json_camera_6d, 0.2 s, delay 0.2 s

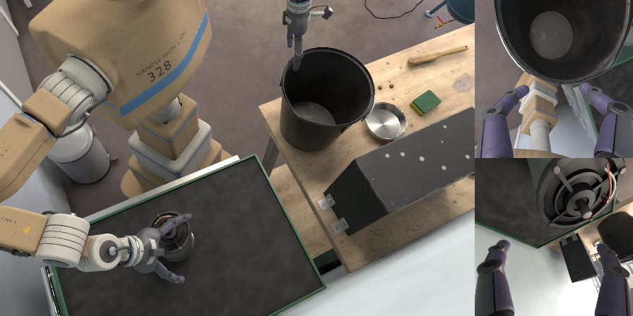R -129 214 863, 55 16 82, 9 -99 13, 126, tips 0 -74 146, 0 74 147. L 155 -291 1011, 4 54 84, 9 83 -54, 75, tips 0 47 147, 0 -45 147. Camera 1089, 5 -39 -92
{"right": {"position": [-0.129, 0.214, 0.863], "rotation": [-0.830, -0.005, 0.558, 0.095, -0.987, 0.133], "gripper": 0.126, "thumb": [0.000, -0.074, 0.146], "index": [0.000, 0.074, 0.147]}, "left": {"position": [0.155, -0.291, 1.011], "rotation": [0.995, -0.100, 0.019, 0.095, 0.834, -0.543], "gripper": 0.075, "thumb": [0.000, 0.047, 0.147], "index": [0.000, -0.045, 0.147]}}

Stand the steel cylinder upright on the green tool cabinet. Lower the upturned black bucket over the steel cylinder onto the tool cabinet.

{"right": {"position": [-0.164, 0.203, 0.879], "rotation": [-0.587, 0.210, 0.782, -0.139, -0.977, 0.159], "gripper": 0.126, "thumb": [0.000, -0.074, 0.146], "index": [0.000, 0.074, 0.147]}, "left": {"position": [0.197, -0.341, 1.063], "rotation": [0.910, -0.372, 0.183, 0.404, 0.697, -0.593], "gripper": 0.068, "thumb": [0.000, 0.044, 0.146], "index": [0.000, -0.040, 0.146]}}
